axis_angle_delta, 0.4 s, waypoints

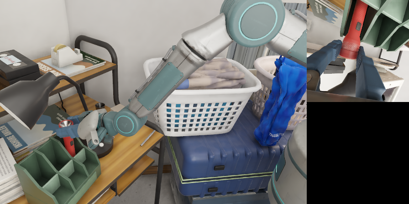R 754 437 203, 85 34 -41, -38 93 0, 43. Camera 207 742 685, 48 -70 -53, -80 -59 6

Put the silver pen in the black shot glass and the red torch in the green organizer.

position: -0.2 0.1 -0.1; rotation: 0.89 0.41 0.19 0.1; gripper: 6.3
